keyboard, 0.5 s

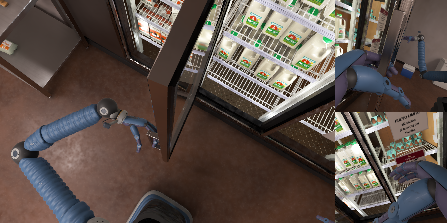R 658 1138 -102, -52 47 71, 81 0 59, 116, tips 15 -27 139, 23 111 142, 6 111 142, -11 112 137. L -86 1164 141, 34 42 -84, -94 21 -28, 60, tips 15 -2 143, 23 -74 142, 6 -80 142, -11 -80 138. Camera 2298, 0 97 25, 100 0 0

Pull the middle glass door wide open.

L> a53 w34 e5 index 0 -5 0
